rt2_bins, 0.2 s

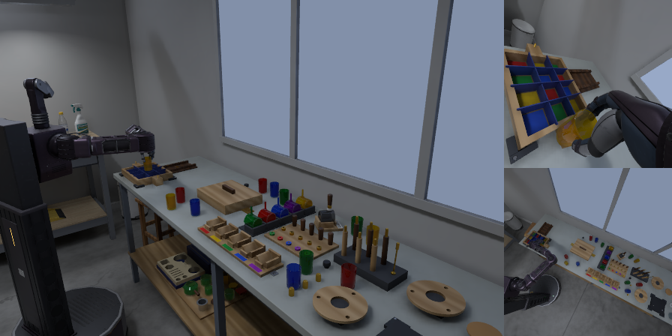R 545 -79 161, 0 0 -100, 99 14 0, 40, tips 13 13 104, 20 67 105, 6 65 105, -8 36 47, -18 35 43. Base. Camera -758 -1655 732, 79 53 -31, 55 -83 -2

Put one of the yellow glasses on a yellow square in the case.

0 135 165 127 128 128 149 174 128 128 128 128 128 128 128 128 128 128 128 128 128 128 128 128 128 128
